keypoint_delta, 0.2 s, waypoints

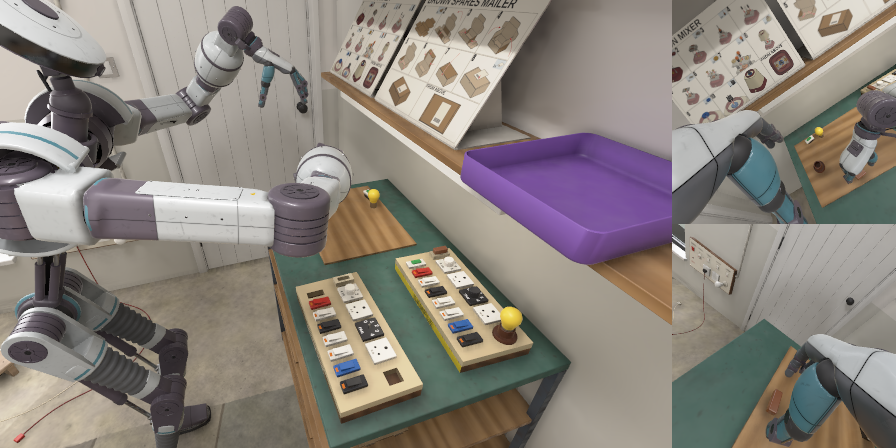R -102 654 1097, 0 100 -1, -41 1 91, 52, tips 21 8 153, 21 107 155, 9 54 93. L -184 315 1227, 0 100 0, -96 0 -29, 119, tips 22 14 152, 30 -130 154, 6 -130 154. Base. Camera 727, -1 55 83, 100 2 0

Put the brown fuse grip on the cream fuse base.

R500503499498501506502499498t500500500i500501500m500500500 L500500500
